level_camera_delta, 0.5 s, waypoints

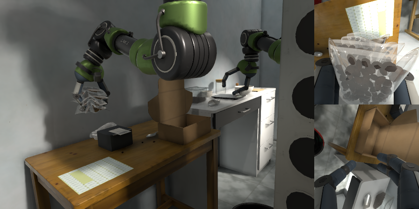R 333 119 986, -62 77 16, -74 -64 19, 42, tips 0 -30 145, 12 29 146, -12 29 146. L -228 118 712, -9 98 17, -88 1 -48, 27, tips 0 21 146, 12 -26 147, -12 -20 147. Base. Camera 351, -1 18 98, 100 6 0

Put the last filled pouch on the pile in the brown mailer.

R500500500500500500501t500500500i500500500m500500500 L632448510500541499497t500498499i500501500m500502500 B500500500
